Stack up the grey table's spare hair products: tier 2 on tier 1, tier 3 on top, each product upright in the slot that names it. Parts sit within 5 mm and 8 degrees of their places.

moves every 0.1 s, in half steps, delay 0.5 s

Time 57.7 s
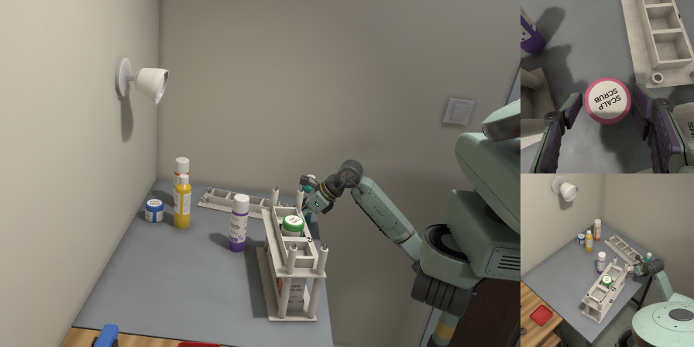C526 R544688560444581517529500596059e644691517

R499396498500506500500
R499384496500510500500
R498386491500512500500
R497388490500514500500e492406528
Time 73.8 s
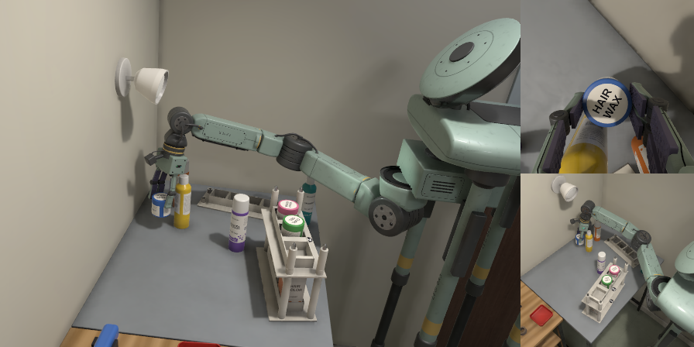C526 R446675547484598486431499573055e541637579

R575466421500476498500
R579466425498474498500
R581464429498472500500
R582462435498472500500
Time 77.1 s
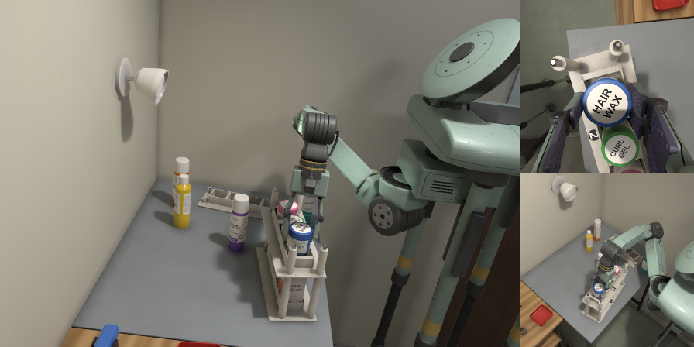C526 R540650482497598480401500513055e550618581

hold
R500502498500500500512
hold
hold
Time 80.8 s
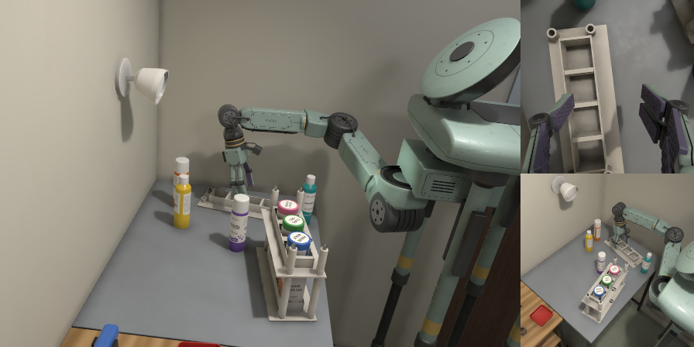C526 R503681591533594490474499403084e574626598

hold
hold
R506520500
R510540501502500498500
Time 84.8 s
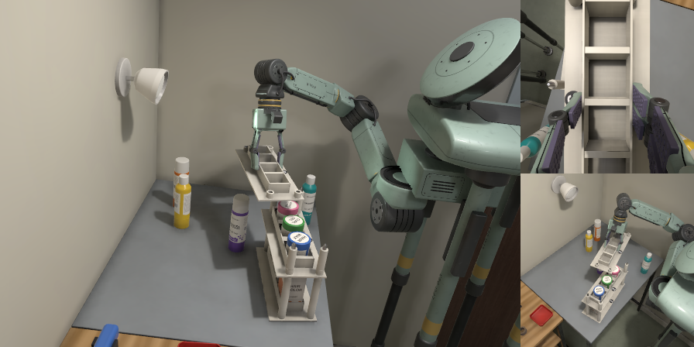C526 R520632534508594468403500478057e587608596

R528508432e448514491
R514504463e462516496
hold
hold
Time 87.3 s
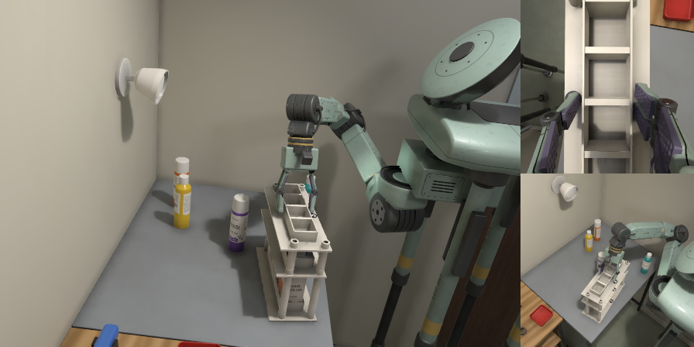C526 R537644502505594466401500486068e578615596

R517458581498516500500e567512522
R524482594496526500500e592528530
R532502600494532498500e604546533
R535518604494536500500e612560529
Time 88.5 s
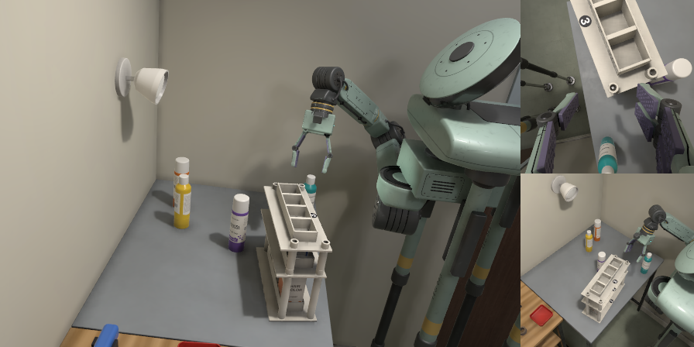C526 R549633545489591460404500526073e617628605

R534534602496536504500e494624500
R530528592496532502500e478616503
R500500500502500500500
hold
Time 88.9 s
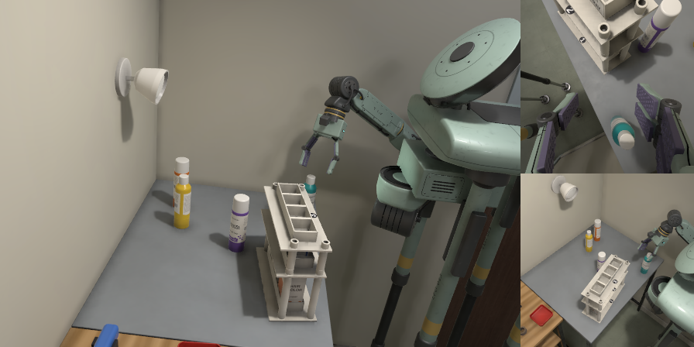C526 R557641565477589460414500551073e643637599

R502500502
hold
hold
R500500500
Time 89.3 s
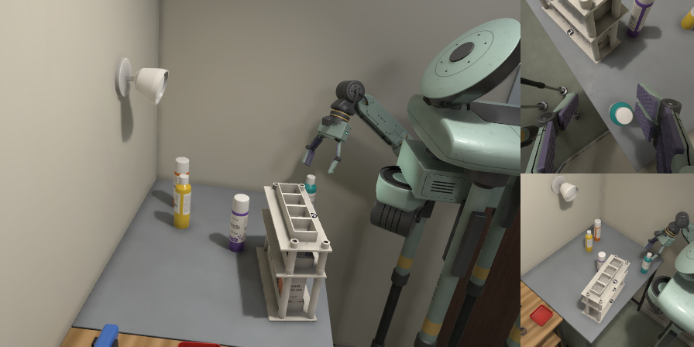C526 R559645574472588461419500559073e647647598

R496500502 B498500500
R492500501 B496500500
R490498501 B494500500
R486498499 B493500500
R480500499 B491500500
R476500500 B489500500
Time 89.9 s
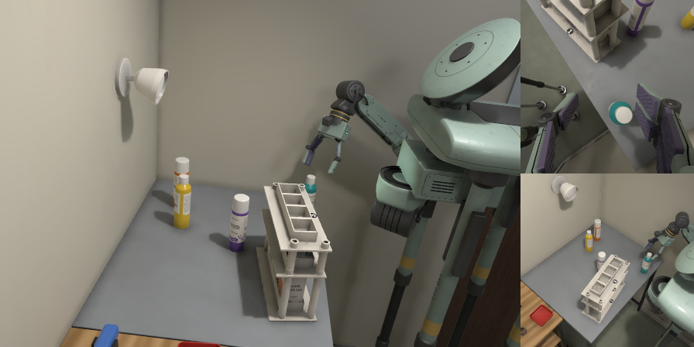C526 R559645574472588462419500558073e647647598

R476500500 B487500500
R474500500 B486500500
R470500500 B485500500
R468500502 B484500500
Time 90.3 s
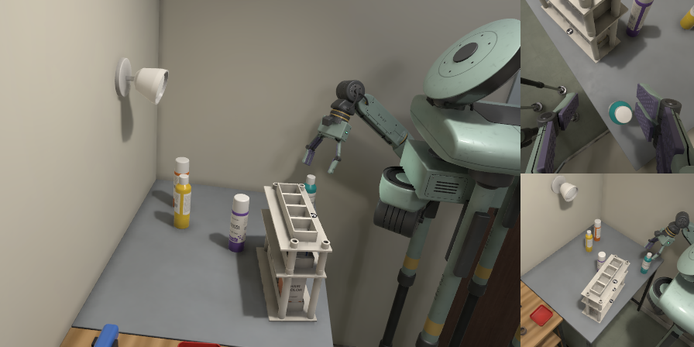C526 R559645574472588462419500558073e648646599

R466500502 B484500500
R466500502500502500500 B483500500
R466500500 B483500500
R466500500 B483500500
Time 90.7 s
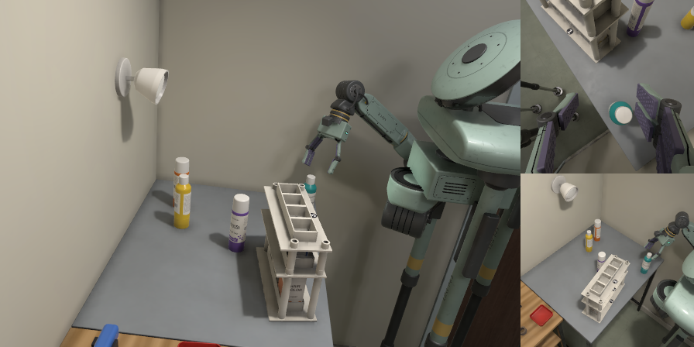C526 R559645574472588462419500558073e649645600

R468500500 B484500500
R468500502 B484500500
R470500500 B485500500
R474500500 B486500500
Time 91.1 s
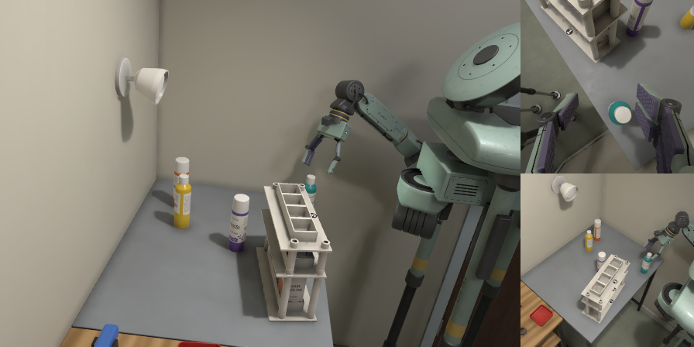C526 R559645574473588462419501559073e650643602

R476500500e484490503 B488500500
R478500501e484492503 B489500500
R480500501e484494503 B491500500
R484500501e490494501 B492500500
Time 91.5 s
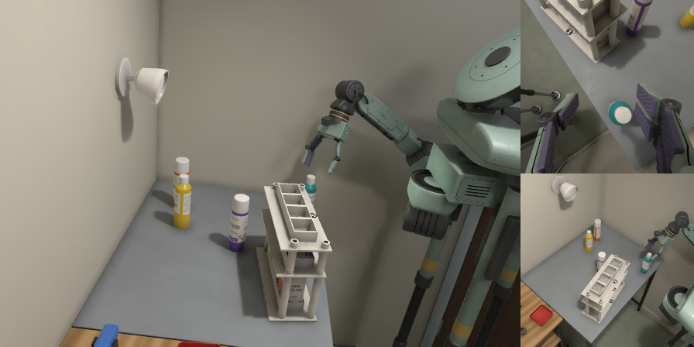C526 R559645574472588462419500559073e651641604

R490500499 B494500500
R494500500 B496500500
R496500500
hold
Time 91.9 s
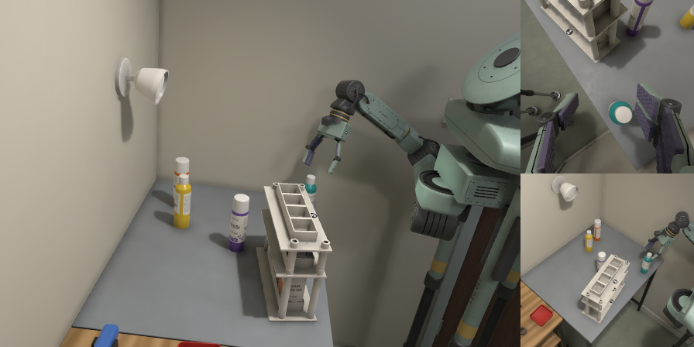C526 R559645574472588462419500559073e652640604

hold
hold
hold
Re496508502
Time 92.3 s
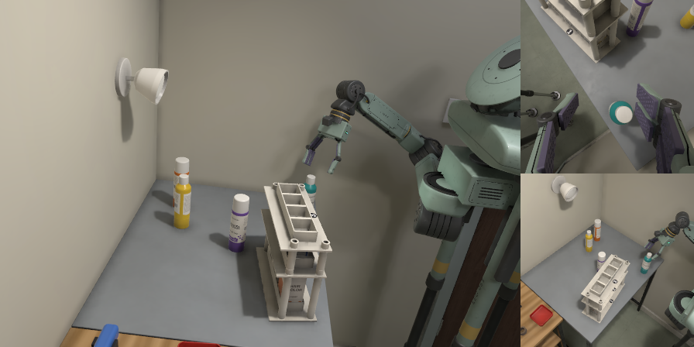C526 R560645574472588462419500559073e653639604

Re478530507
Re461552510
Re451562511
Re445562507
hold
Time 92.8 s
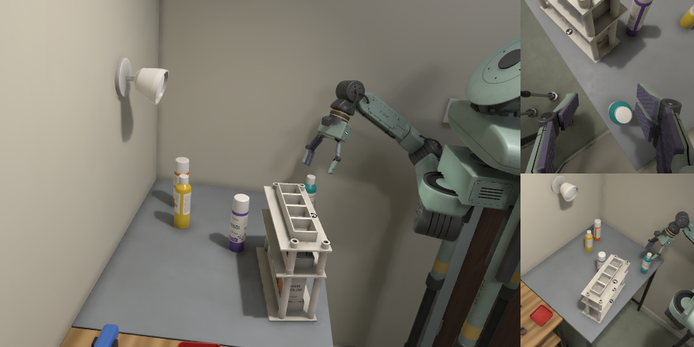C526 R559645574472588462419500559073e653639605

hold
hold
hold
R511500519500506500500e526492498
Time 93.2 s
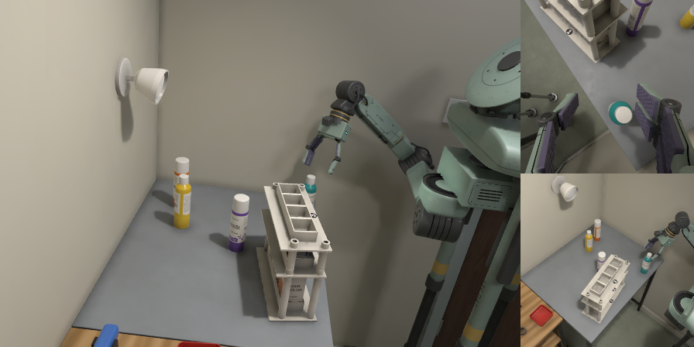C526 R559645574472588462419500559073e644651606

R520500535498514502500e552486495
R521506547496520502500e569486490
R511518547496524504500e563488488
R499526542498518502500e555484489
R494532532500510502500e539486490
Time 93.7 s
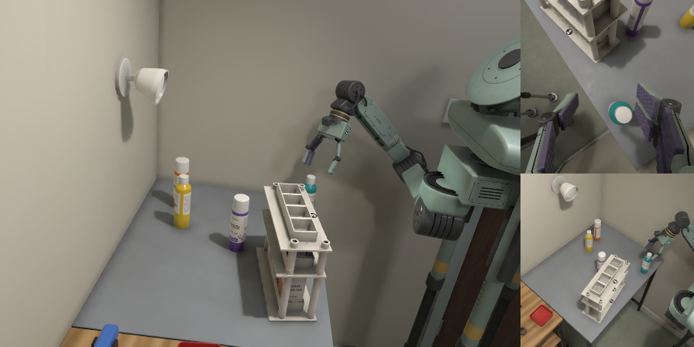C526 R559645574472588462419500559073e642652606

R491518519e518486495
R496508508500502500500
hold
hold
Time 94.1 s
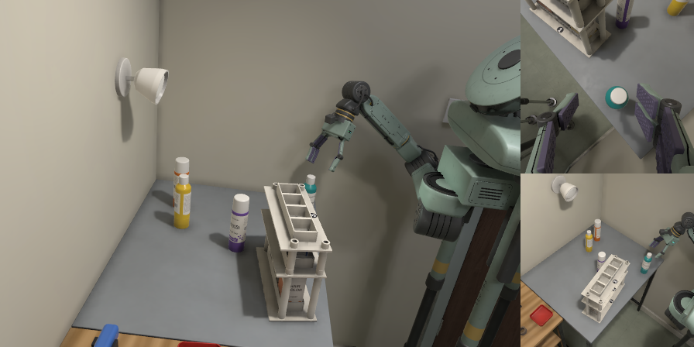C526 R563647584465587464429500570073e657649604

R496520496
R493542492
R487564487
R485574483
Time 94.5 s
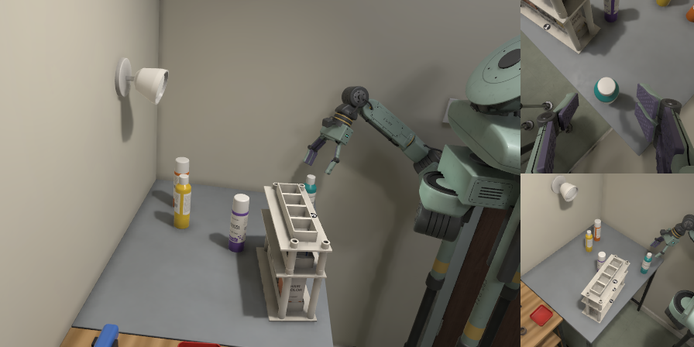C526 R561651587464587465431501572073e659647604

R485576485502502500500
R487572487
R489560489
R493546492500500500472
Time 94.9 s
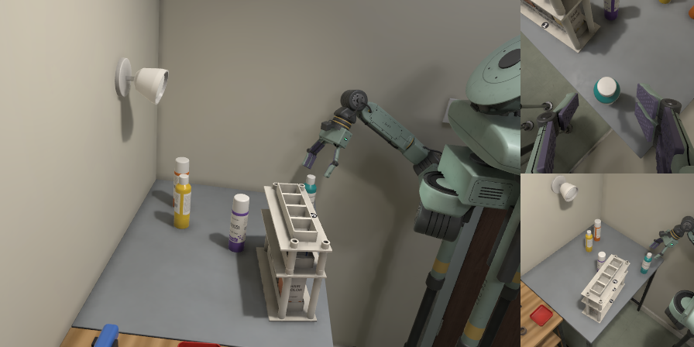C526 R560656586464587465431500572073e659652603

R494530496
R496518496
R498508498
hold
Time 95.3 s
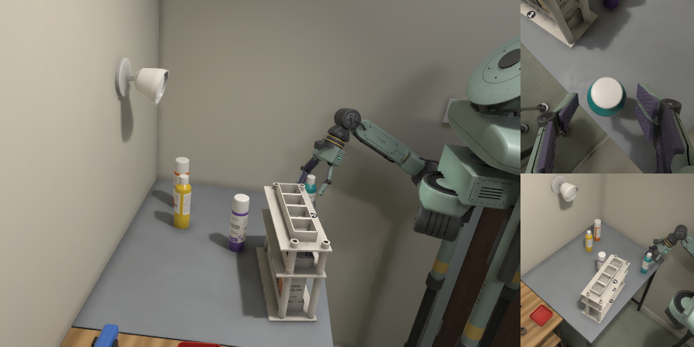C526 R558670583464587466431500573073e660659603

hold
R500500500
hold
hold
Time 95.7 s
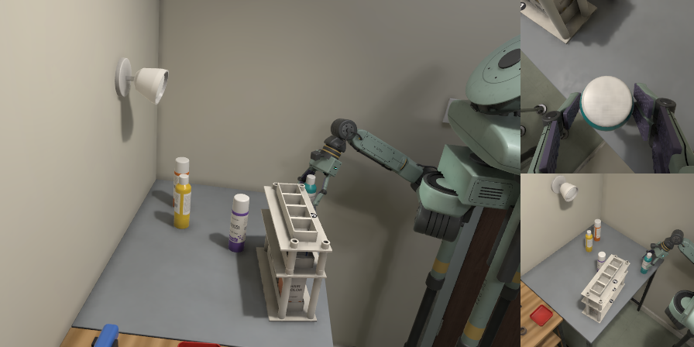C526 R556677582464587466431500573058e660663602

Re498510500
Re488526499
Re480542497
R500496498e482536497
R501474490e492496503
R503446480e491458511
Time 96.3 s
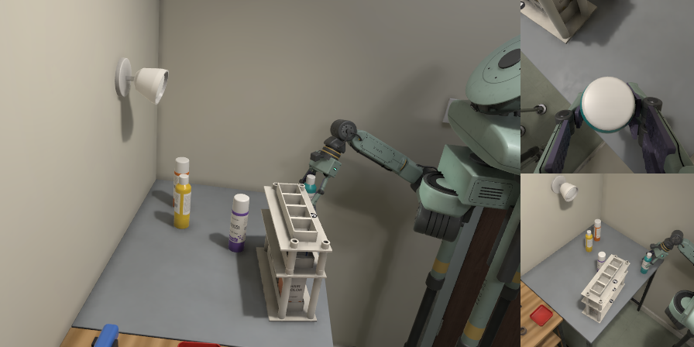C526 R556678582464587466431500573047e660664602

R507420460
R512408441
R517404427500498502500
R519406425
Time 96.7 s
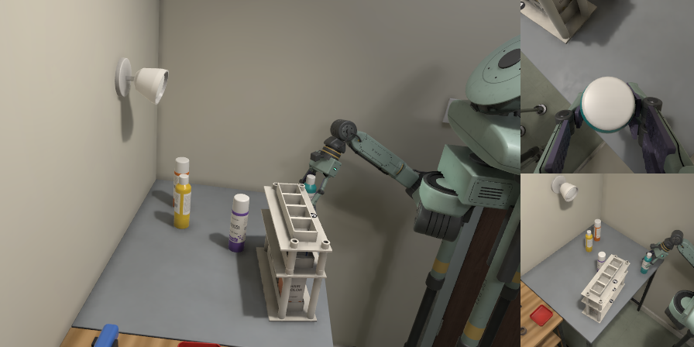C526 R556677582464587466431500573047e657670601

R517410425498496500500
R513410423498496500500
R507412420498494500500
R503410416498494500500
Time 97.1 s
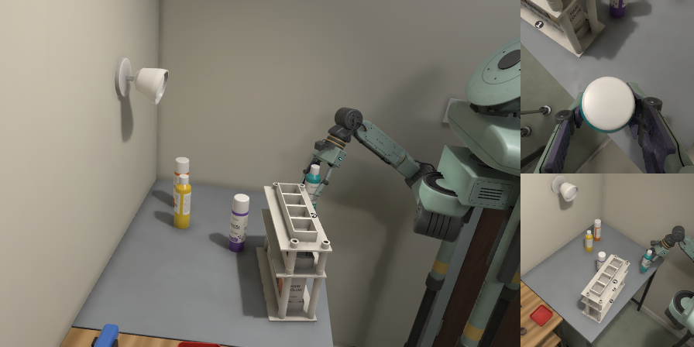C526 R558661572464587467431500573047e654656604

R495414418498494500500
R487418415498494502500
R479422413498494502500e443410480
R472426410498494500500e427420477
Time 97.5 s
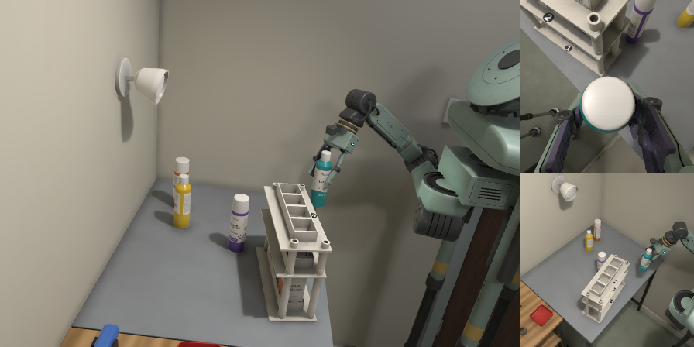C526 R561642556464587466430499571047e649641605

R464434408e416426473
R456444403500496500500e416428465
R454454399500494502500e408440460
R456466397500494502500e384470459
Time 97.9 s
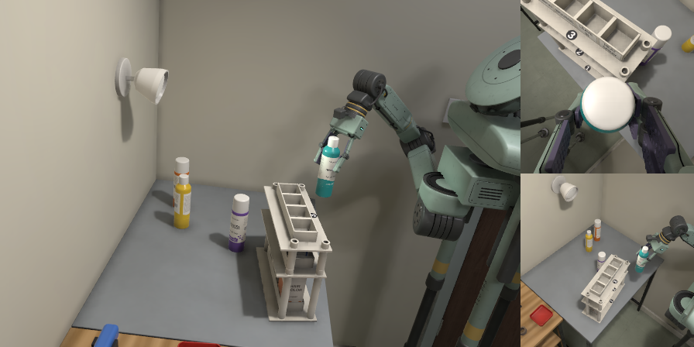C526 R560625539466587464427500568047e638623603

R457478391498494502500e373486454
R461492387498494500500e371496448
R469506390e379506444
R475516390500496502500e386514439
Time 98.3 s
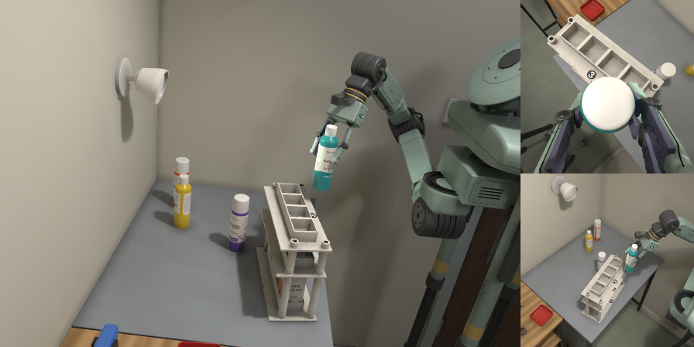C526 R552612519468587463425500566047e620608596

R482526411500496502500e413520448
R488530431
R494520466
hold
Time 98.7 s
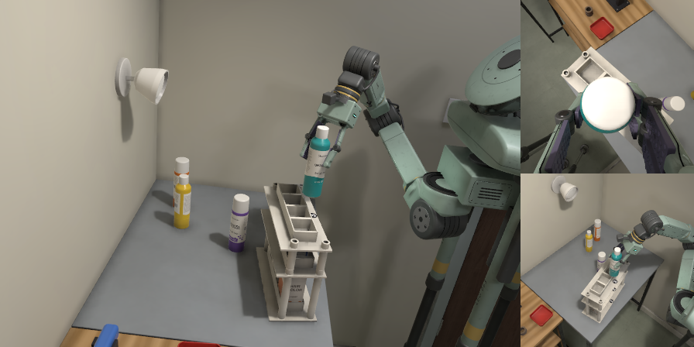C526 R544608497469587461422500562047e594606585

hold
hold
hold
hold
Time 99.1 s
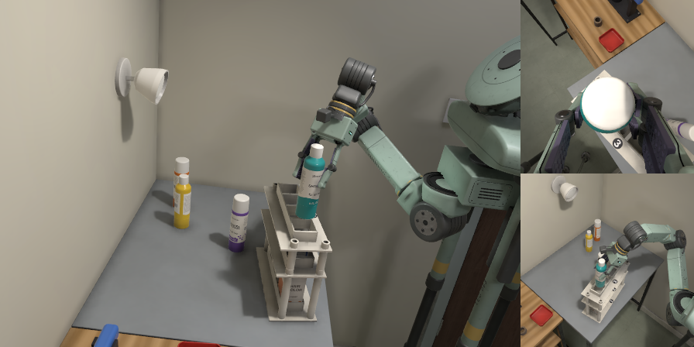C526 R540613480470587461421500561047e582608577

hold
R500498502
hold
hold
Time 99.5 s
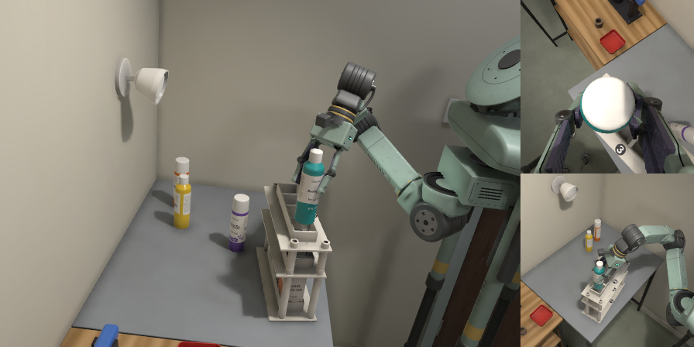C526 R540614479469587461421500561047e581608577

hold
R502506502
R502512502500498500500
R502520502
R502526500
R502534500
R500536500
R500528500
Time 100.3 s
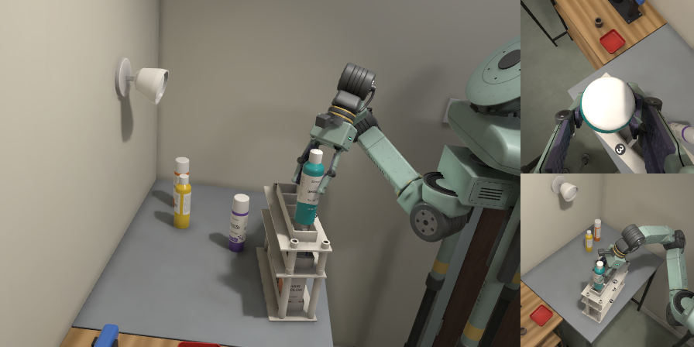C526 R540615479469587461421500561047e581609577

R500518502
hold
R500502500
hold
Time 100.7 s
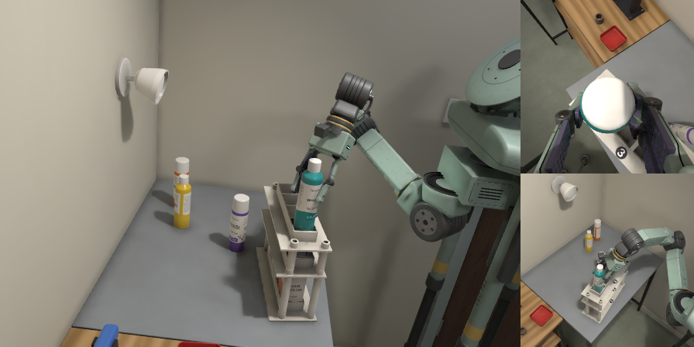C526 R541622479470587461420500560047e581613580

hold
R500500500500500500512
hold
hold
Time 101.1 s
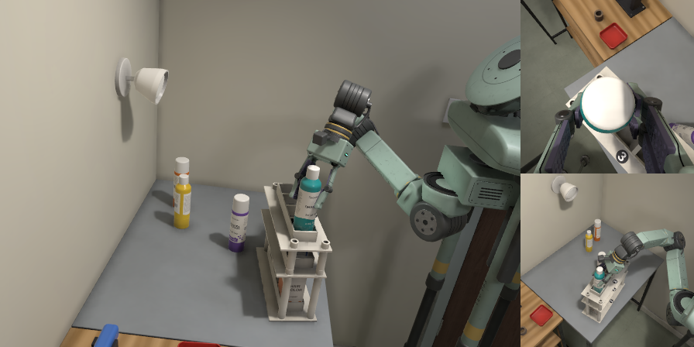C526 R540624480470587461420500560047e581614580

hold
R504500504
R515498523
R527496546
R533496574
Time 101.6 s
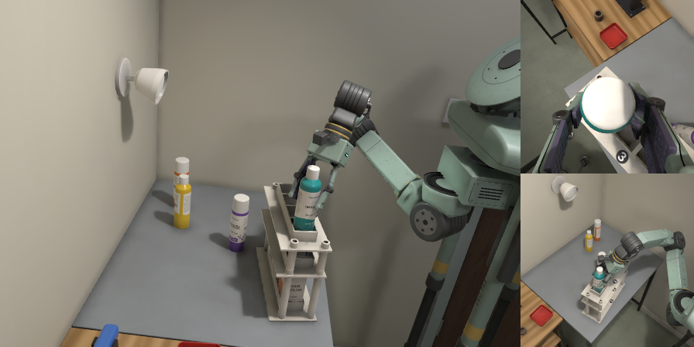C526 R540624479470587461420500560055e581614580

R530496594500500500512
R514500603
R493502608
R467506602
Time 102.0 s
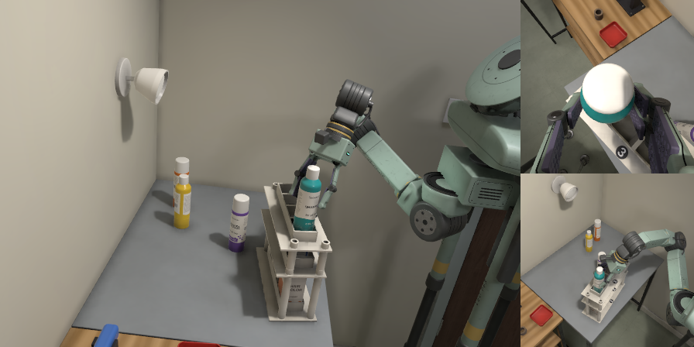C526 R543624484470587461420499560059e584616584

R448510597500498500500e513550519
R435516584498488500500e509542515
R425520579496476502500e507534510
R421522575494470506500
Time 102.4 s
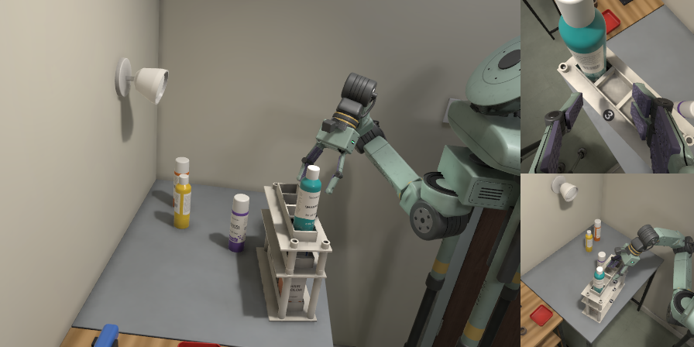C526 R547624501469586460420499560066e593623592

R417526571492468505500e484532497
R416532567492466505500e480516493
R416534563492466505500e469512486
R418540557492468503500e465504482
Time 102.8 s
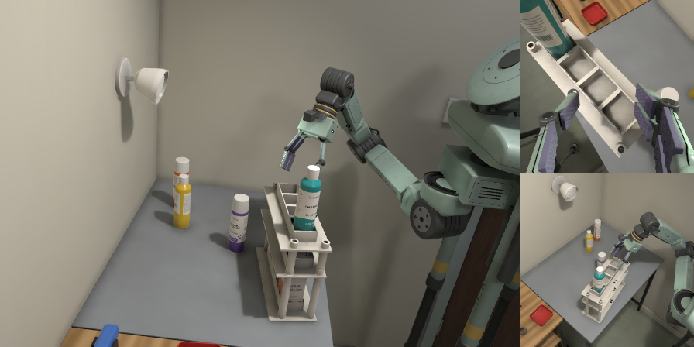C526 R536626520472586457417501556071e598633597

R419550553492468503500e453504475
R436554536494472504500e461506478
R457556517496476504500e473506484
R476556498496480502500e487514491
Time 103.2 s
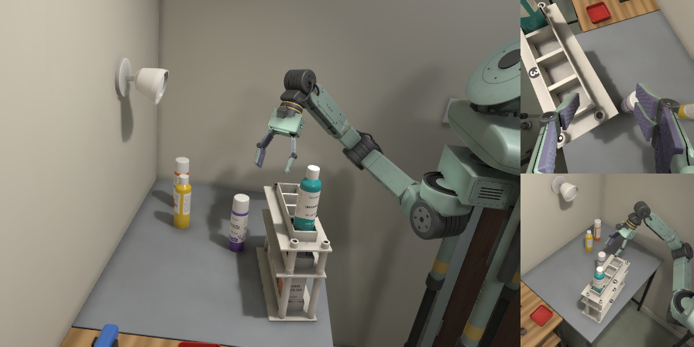C526 R520631535481582446406501534071e595639597

R489554491496484502500e488520495
R497536490498490500500e496518498
Re496508498
R500500498
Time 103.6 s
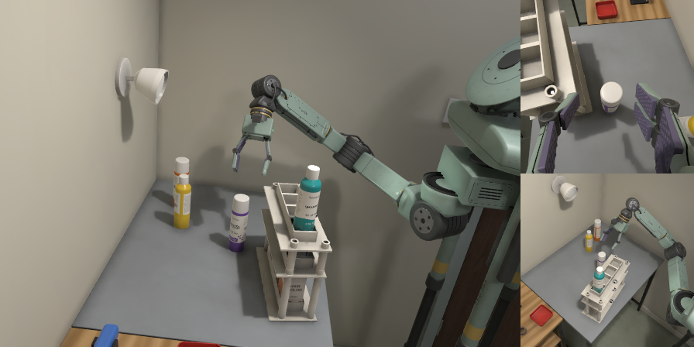C526 R504643544493578437401500511071e586641592

hold
R500500500
hold
R500510494
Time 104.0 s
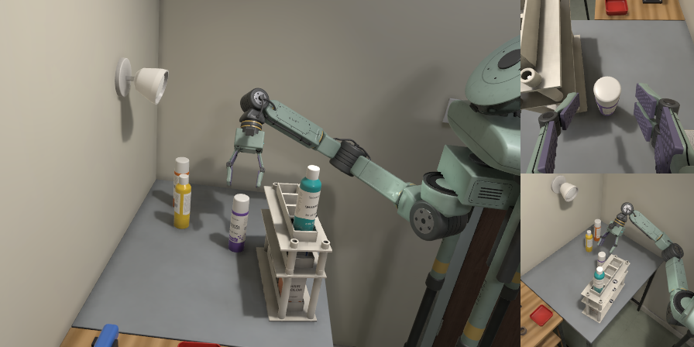C526 R503650543499576435400500503071e584644591

R497530480
R498544472
R498546472
R499538478500500502471
R499526486
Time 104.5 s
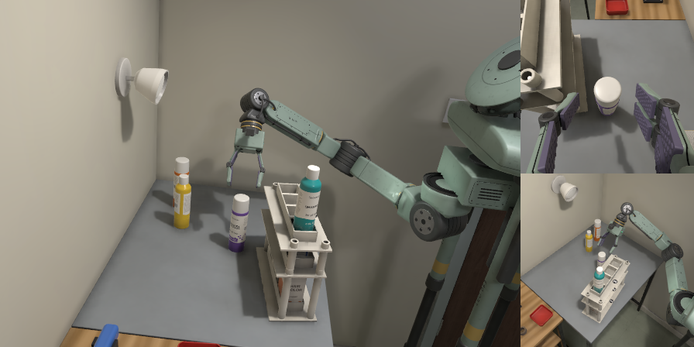C526 R503650543498576436400500503071e584645591

R501514492
hold
hold
R500500500
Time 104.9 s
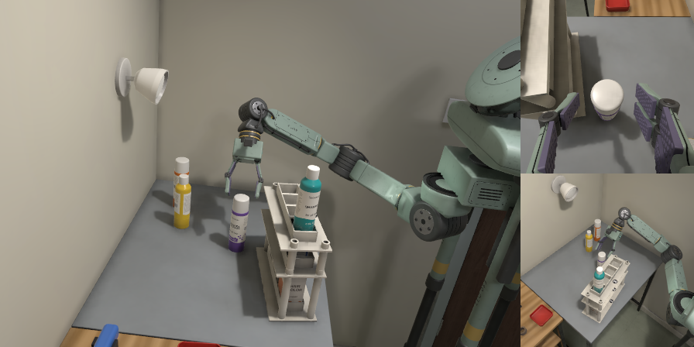C526 R503658538498576436400500503071e585650591

hold
hold
R500500500500500500496
hold
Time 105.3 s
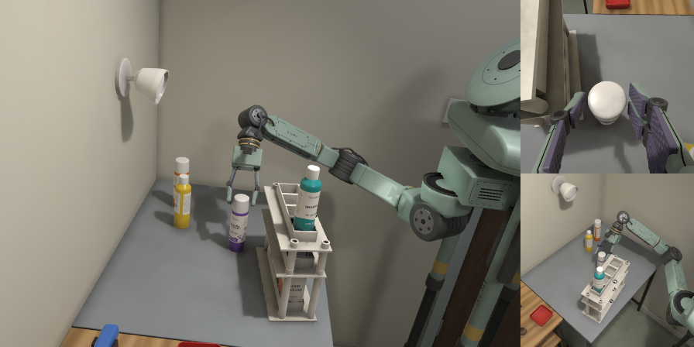C526 R503661536498576436400499503046e585652592

hold
R500474500
R500446496500504500500
R501416484500512500500
R504402474500522500500
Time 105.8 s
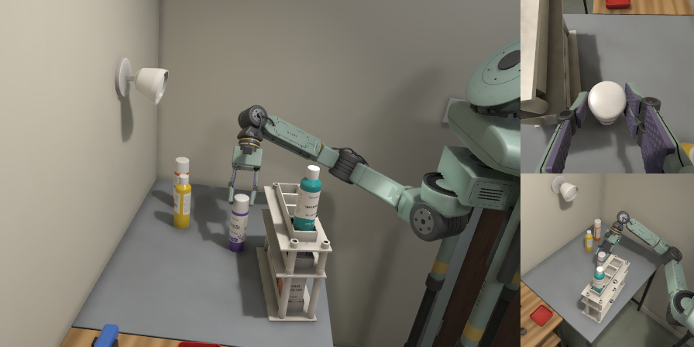C526 R503661536498576436400499503045e585652592

R504398464500526500500
R505400456500528500500
R505402450500528500500
R507402450498530500500
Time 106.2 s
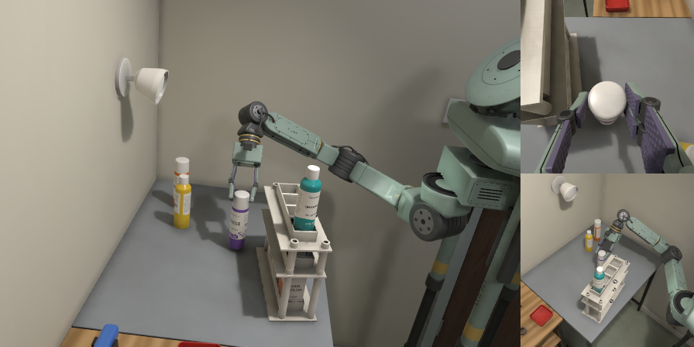C526 R503656536497576436400500504045e584649591

R511404453498528502500
R517404453498528502500
R527406454500528500500
R539408456500528500500
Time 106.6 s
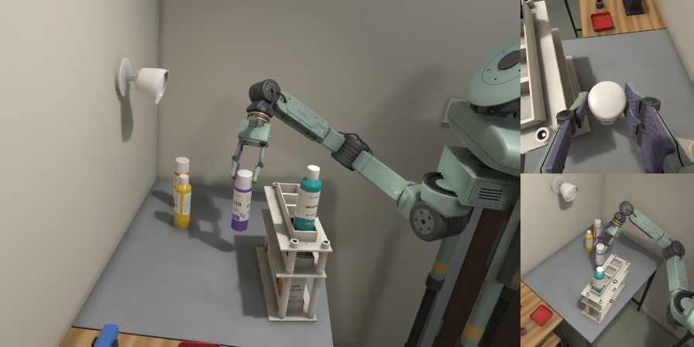C526 R503634528485577438403500523044e585633590

R555416459500528500500
R566426464498526500500e530458500
R578442465498516500500e524474504
R587456461e528480506
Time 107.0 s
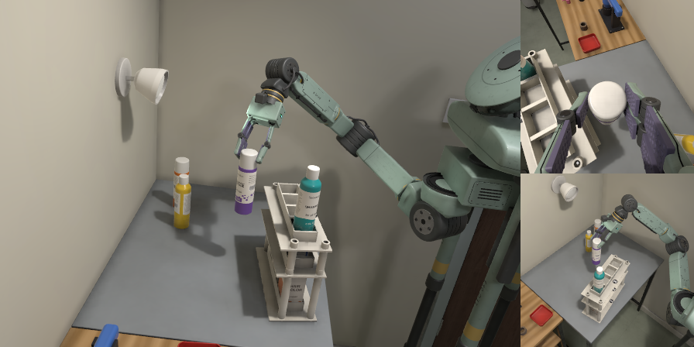C526 R506614518472577442410500543044e588619587

R587482453500500500500e514494503
R584498445e498508502
R565514448e492512503
R543522461
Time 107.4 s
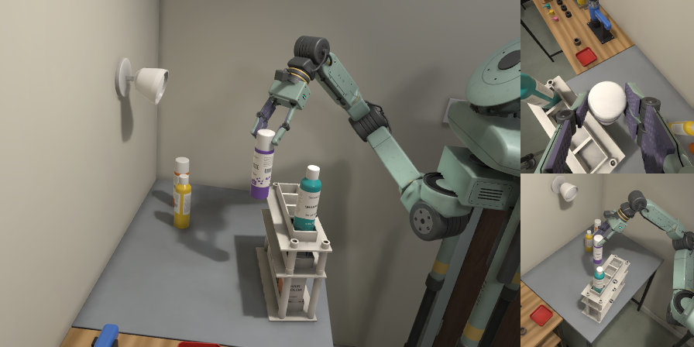C526 R516600510463577448419500558044e593610586

R523516477
hold
R500500500
hold
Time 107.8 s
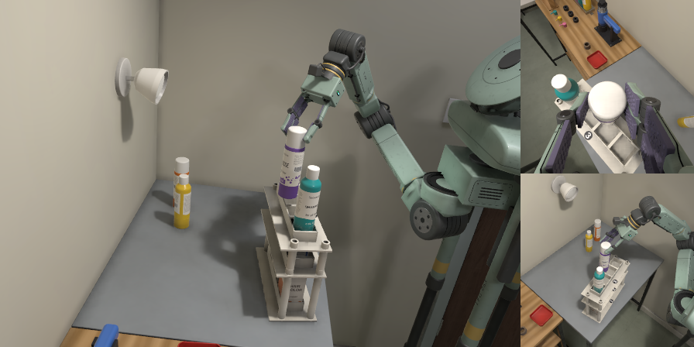C526 R534594501461576449420499561044e596608587

hold
hold
R500506500
R500514500500502502500
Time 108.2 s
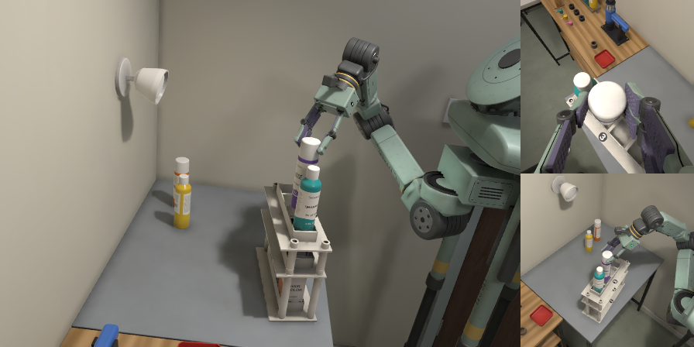C526 R539597495461577449420500560044e596609588

R500522502
R502524502
R500532500
R500536500
R500530500
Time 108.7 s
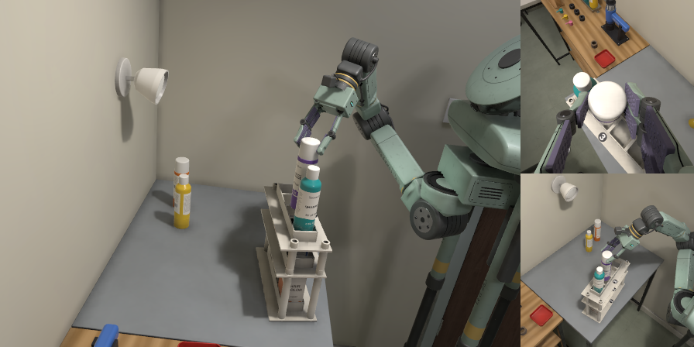C526 R539599495461577449420500560044e596610588

R502518500
hold
hold
hold
